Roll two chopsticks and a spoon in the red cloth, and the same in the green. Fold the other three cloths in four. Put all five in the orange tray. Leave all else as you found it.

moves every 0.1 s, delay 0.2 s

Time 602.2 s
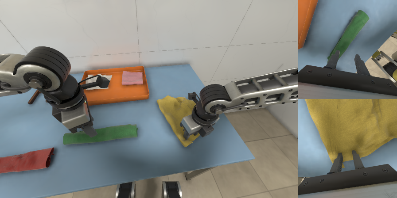C549 R536607297498600499592502538037e601521287 L450581293500600500547501412047e380530276 E500549

R496502498
R496502498500500500506
R496502498
R496501498500500500507
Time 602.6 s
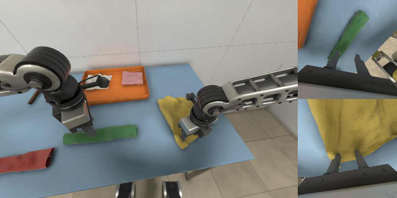C549 R534607296499600499592502538049e599522288 L450581293500600500547501412047e380530276 E500549

R496502498
R496502498500500501506
R496502498
R496502498499500501506
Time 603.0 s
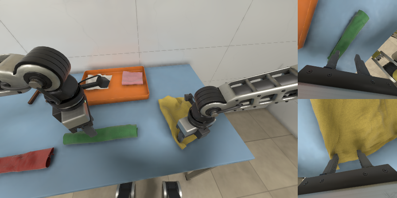C549 R533607296500600500592501538057e598522289 L450581293500600500547501412047e380530276 E500549

R496503498
R496503498500500500506
R496502498
R496502498499500501507
